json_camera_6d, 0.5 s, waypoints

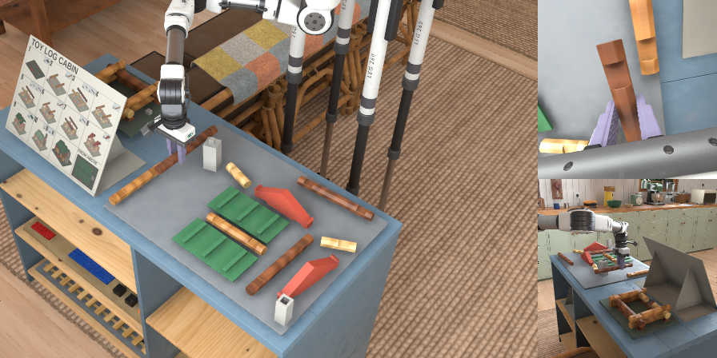R -257 -66 1895, -3 71 70, -79 -45 42, 25. Base. Camera 1360, 5 -71 -70
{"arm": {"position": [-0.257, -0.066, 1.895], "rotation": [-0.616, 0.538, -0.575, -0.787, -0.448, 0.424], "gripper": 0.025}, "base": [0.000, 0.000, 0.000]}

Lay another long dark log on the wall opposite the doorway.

{"arm": {"position": [-0.285, -0.173, 1.963], "rotation": [-0.151, 0.685, -0.713, -0.988, -0.129, 0.085], "gripper": 0.000}, "base": [0.000, 0.000, 0.000]}
